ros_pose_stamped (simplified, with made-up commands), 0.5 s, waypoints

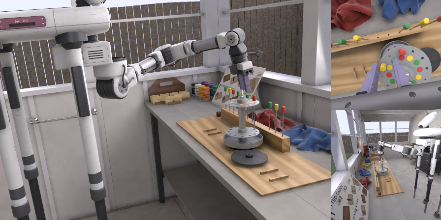R 789 -75 1089, 18 -1 -98, 0 -100 1, 29. Base. Camera 111 -1238 1376, 25 93 -26, 96 -28 -8
pose: {position: {x: 0.7886, y: -0.0748, z: 1.0892}, orientation: {x: 0.996, y: -0.002, z: 0.093, w: 0.003}}
gripper: {position: 0.0294}
base: {forward: 0.0000, left: 0.0000, turn_left: 0.000}

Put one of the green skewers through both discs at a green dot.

pose: {position: {x: 0.8543, y: -0.1375, z: 1.0817}, orientation: {x: 0.996, y: -0.002, z: 0.088, w: 0.003}}
gripper: {position: 0.0336}
base: {forward: -0.0001, left: -0.0002, turn_left: 0.000}
